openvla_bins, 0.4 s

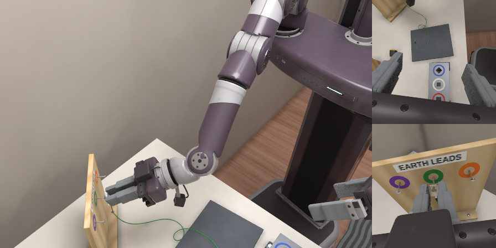R -168 164 784, -92 37 15, -16 -68 72, 16. L 272 144 640, -59 29 76, 72 -25 65, 94. Base. Camera 853, 0 -73 -69

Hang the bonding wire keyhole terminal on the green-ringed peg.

126 128 128 128 128 128 1 128 128 128 128 128 128 255 128 128 128
